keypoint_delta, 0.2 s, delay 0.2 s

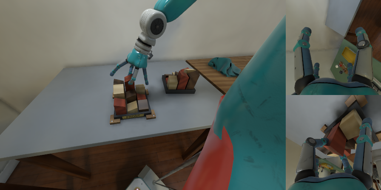R -58 234 355, -41 91 -7, 16 0 -99, 36, tips 0 -24 122, 85 0 118, 0 24 122, -76 0 121. L -416 -41 -241, -8 52 85, 92 36 -13, 126, tips 0 73 123, 73 0 123, 0 -73 123, -73 0 123. Base. Head -46 43. Camera 352, 0 68 73, 100 0 0

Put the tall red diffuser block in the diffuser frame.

R500505499503501486498501515t500521489i500500500m500468482r500500500 L500500500 B500500500
